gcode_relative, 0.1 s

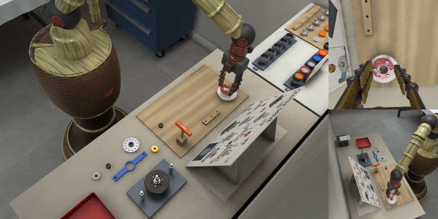R 657 276 84, 0 -1 -100, -99 16 0, 50. Base. Camera 908 -507 1039, -34 45 -83, 79 61 1

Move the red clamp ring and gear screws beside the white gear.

G91 G1 X0.0 Y0.0 Z0.0 A0.0 B0.0 C0.0 S40.4
